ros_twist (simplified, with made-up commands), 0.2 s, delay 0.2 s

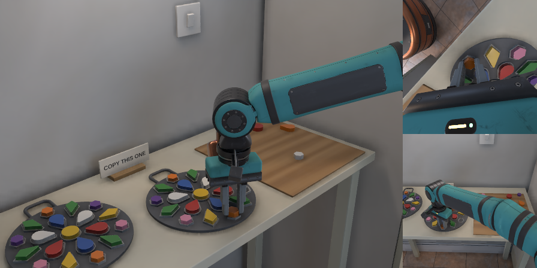R 535 452 30, 0 0 -100, 50 87 0, 22. Camera -45 1062 597, 67 -61 -42, -68 -74 -2

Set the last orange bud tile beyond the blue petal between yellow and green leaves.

twist: {linear: {x: 0.001, y: 0.001, z: -0.002}, angular: {x: 0.00, y: 0.00, z: 0.00}}
gripper: {position: 0.000}
